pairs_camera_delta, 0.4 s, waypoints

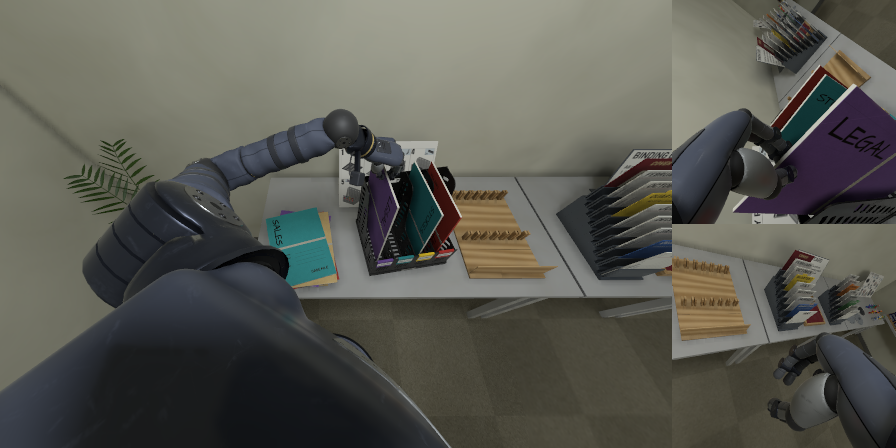R 595 162 270, -6 59 80, 72 -54 45, 22, tips 15 28 124, 23 65 125, 6 65 125, -10 40 66, -22 39 60. L 137 -133 620, 12 28 95, -99 13 8, 1, tips 15 -38 124, 23 -54 125, 6 -54 125, -10 -42 56, -22 -42 51. Base. Head 43 57. Camera 1625, 0 -54 -84

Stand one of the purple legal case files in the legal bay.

R: position x=+0 y=+0 z=+0 grip=-1 thumb thumb_x=+0 thumb_y=+0 thumb_z=+0 ring ring_x=+0 ring_y=+0 ring_z=+0 little little_x=+0 little_y=+0 little_z=-1 | L: position x=-2 y=+27 z=+37 rotation rx=+0.8 ry=+1.6 rz=-2.1 grip=-1 thumb thumb_x=+0 thumb_y=-23 thumb_z=-10 index index_x=-2 index_y=+9 index_z=-4 middle middle_x=-1 middle_y=+9 middle_z=-5 ring ring_x=+0 ring_y=+0 ring_z=+0 little little_x=+1 little_y=+1 little_z=+0 | base forward=+0 left=+0 turn_left=+0.0
